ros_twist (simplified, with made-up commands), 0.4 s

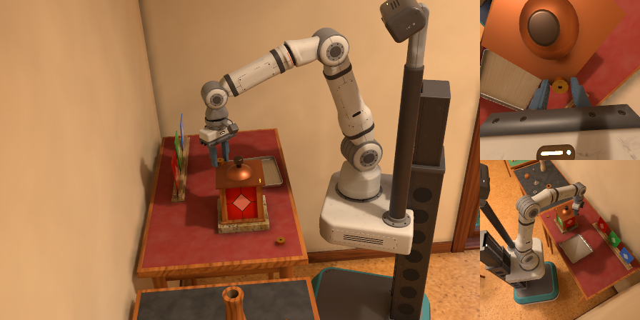R 477 256 189, 1 0 -100, 51 86 1, 35. Base. Camera -48 1533 997, 29 -81 -51, -95 -30 -6

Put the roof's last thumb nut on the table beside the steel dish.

twist: {linear: {x: -0.002, y: 0.000, z: -0.001}, angular: {x: 0.01, y: 0.01, z: -1.90}}
gripper: {position: 0.020}
cmd_vel: {linear: {x: 0.000, y: 0.000}, angular: {z: 0.000}}
